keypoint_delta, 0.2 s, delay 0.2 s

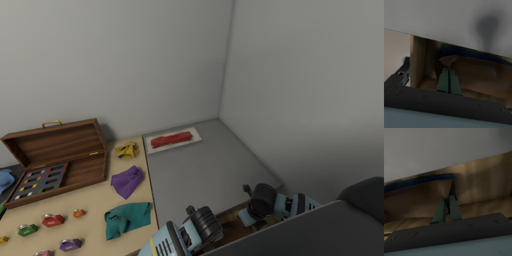R 226 670 225, -3 100 -3, 93 4 36, 10. L 45 671 160, 3 100 1, 93 -3 36, 3. Base. Head -17 37. Camera 1457, 0 60 80, 100 0 0

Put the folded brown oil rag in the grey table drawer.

R500510500504500504496500500 L499511501504499502495499499 B500500500
